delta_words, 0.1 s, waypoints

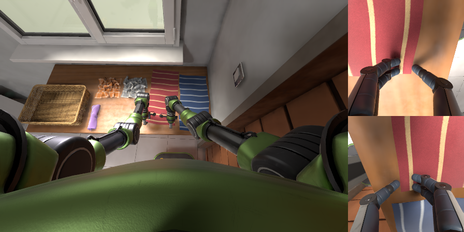R -20 991 323, 0 100 -4, 7 4 100, 24, tips 0 -21 146, 12 20 147, -12 20 147. L -214 991 350, 0 100 -4, -14 -4 -99, 24, tips 0 21 145, 12 -20 146, -12 -20 146. Base. Head 0 69. Camera 1009, 0 93 36, 100 0 0

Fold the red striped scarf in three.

R down 2 tipaway 0 open 1t500500500i500500499m500500500 L down 3 near 1 open 1t500500500i500499500m500500500 B500499500 E497499
